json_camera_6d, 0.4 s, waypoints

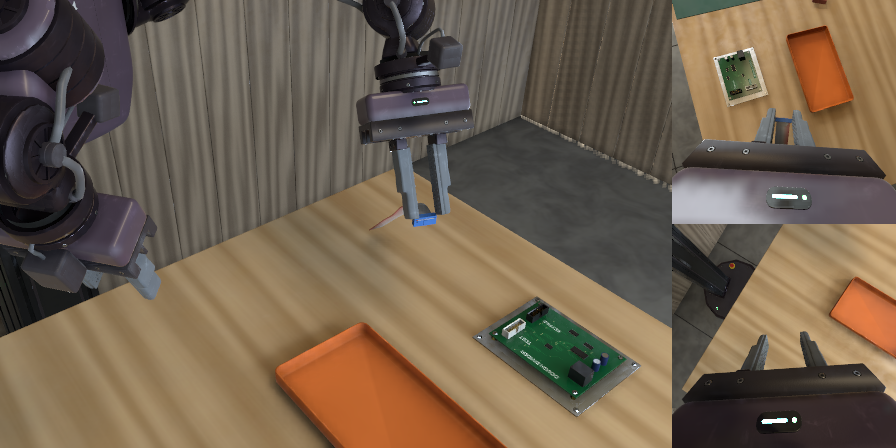R -192 48 637, 11 47 88, 96 16 -21, 46. L 95 -20 762, 14 99 7, -96 15 -22, 24. Camera 570, 0 -81 -58
{"right": {"position": [-0.192, 0.048, 0.637], "rotation": [0.238, -0.869, 0.434, 0.965, 0.159, -0.211], "gripper": 0.046}, "left": {"position": [0.095, -0.020, 0.762], "rotation": [0.225, 0.033, -0.974, -0.964, 0.152, -0.218], "gripper": 0.024}}

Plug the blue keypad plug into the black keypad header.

{"right": {"position": [-0.192, 0.049, 0.637], "rotation": [0.238, -0.869, 0.434, 0.964, 0.158, -0.212], "gripper": 0.046}, "left": {"position": [0.183, 0.013, 0.778], "rotation": [0.439, -0.065, -0.896, -0.845, 0.310, -0.436], "gripper": 0.000}}
